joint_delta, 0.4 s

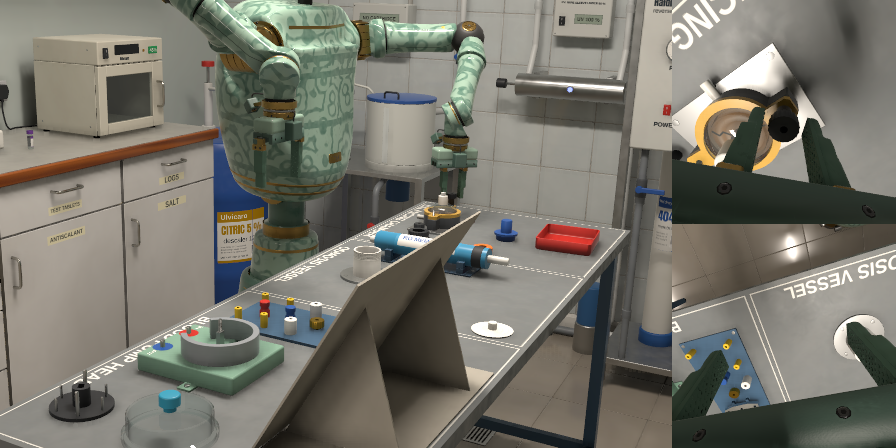R joints 6 121 -29 120 125 -62 33, 308 -479 225, 0 0 -100, 0 100 0, 110. L joints 102 36 -133 113 -116 62 -163, 390 195 76, -1 0 -100, 69 73 -1, 36. Torso joints 388. Base. Camera 1318 -1931 601, -50 83 -26, 85 52 3

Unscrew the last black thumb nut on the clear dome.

R500500501500500500500500 L499499500498501500499476
